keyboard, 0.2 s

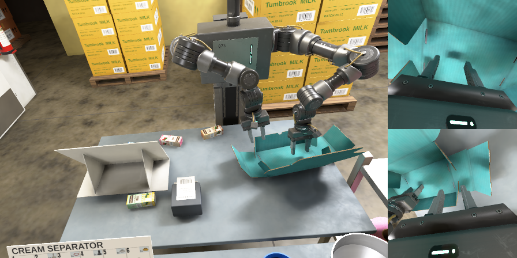R 209 731 799, 18 98 -6, -98 17 -10, 39. L 425 861 836, 4 99 -17, -99 1 -16, 59. Base. Camera 1685, -6 63 77, 100 9 0

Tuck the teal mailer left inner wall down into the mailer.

R> q2 L> a1 f17 s1
